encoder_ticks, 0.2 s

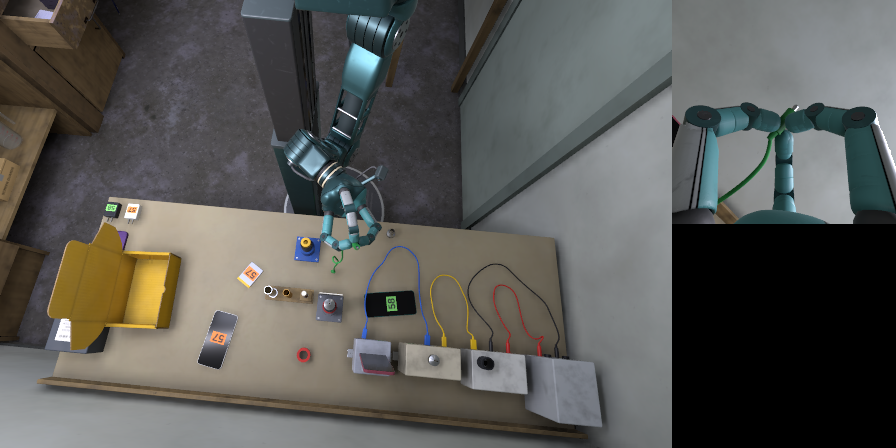R joints 118 14 138 78 -90 30, 82 -443 480, 29 -92 27, -88 -13 46, 8, tips 0 -13 136, 9 5 136, -12 7 136. Torso joints 743. Base. Camera 55 -591 1072, -2 30 -95, 99 11 1
3386,2210,3616,2938,1029,2393,8,0,-13,136,9,5,136,-12,7,136,743,0,0,2048

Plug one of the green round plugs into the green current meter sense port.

3393,2200,3607,2932,1032,2379,0,0,-9,133,9,5,136,-6,1,130,743,0,0,2048
